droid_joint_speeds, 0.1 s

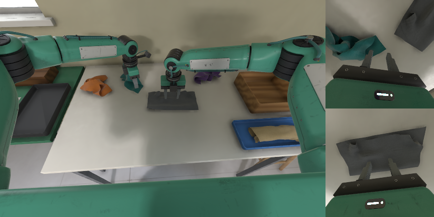R joints 92 24 -106 92 -89 74 68, 602 -73 46, 0 0 -100, -1 -100 0, 50. L joints 96 21 -112 74 101 -72 -23, 696 119 60, 0 -1 -100, -96 -28 0, 41. Torso joints 569. Head -3 53. Camera 131 -3 571, 60 -3 -80, -5 -100 0

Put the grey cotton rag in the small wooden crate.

[0.00, 0.00, 0.00, 0.00, 0.00, 0.00, 0.00, 0.54, 0.00, 0.00, 0.00, 0.00, 0.00, 0.00, 0.00, 0.63, 0.000, 0.00, 0.00]
